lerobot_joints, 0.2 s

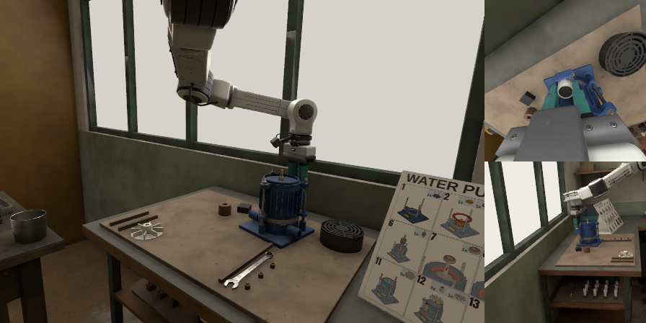R joints -71 71 102 96 -70 -80 -28, 746 135 148, 0 0 -100, -1 -100 0, 29. Torso joints 566. Base. Camera 114 -444 378, 57 80 -20, 82 -58 4
{"j1.pos": -71.0, "j2.pos": 71.2, "j3.pos": 102.4, "j4.pos": 96.3, "j5.pos": -69.7, "j6.pos": -80.2, "j7.pos": -28.5, "grip.pos": 31, "t1.pos": 566.3, "forward.pos": 0.0, "left.pos": 0.0, "turn_left.pos": 0.0}

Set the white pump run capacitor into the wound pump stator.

{"j1.pos": -71.0, "j2.pos": 71.0, "j3.pos": 102.5, "j4.pos": 96.1, "j5.pos": -69.5, "j6.pos": -80.1, "j7.pos": -28.4, "grip.pos": 0, "t1.pos": 566.3, "forward.pos": -0.1, "left.pos": 0.0, "turn_left.pos": 0.0}
